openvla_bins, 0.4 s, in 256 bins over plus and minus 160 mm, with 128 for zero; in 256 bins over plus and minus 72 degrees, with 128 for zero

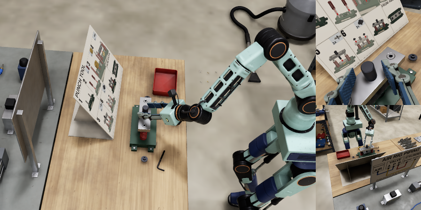R -44 21 1746, -71 -5 71, 58 -60 55, 56. Base. Camera 2410, 8 -63 -77

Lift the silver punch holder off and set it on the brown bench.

126 128 131 128 128 128 103 128 128 128
